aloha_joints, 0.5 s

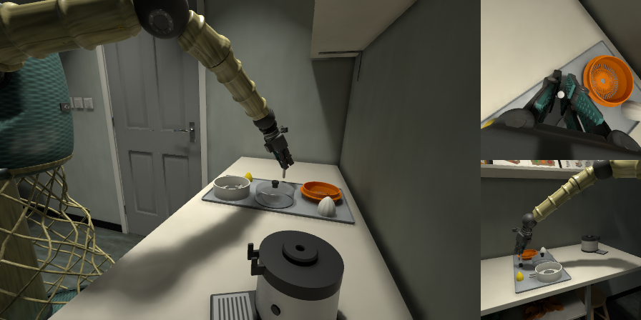R joints 105 15 42 71 92 31 55, 1025 -72 978, 53 9 -84, 15 -99 -1, 11. Torso joints 771. Base. Camera 611 -894 1233, 23 94 -26, 97 -24 2
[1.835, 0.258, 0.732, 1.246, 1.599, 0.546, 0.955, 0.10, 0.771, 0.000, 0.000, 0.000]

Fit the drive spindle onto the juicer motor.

[2.009, 0.377, 0.633, 1.483, 1.511, 0.567, 1.165, 0.00, 0.770, 0.000, 0.000, 0.000]
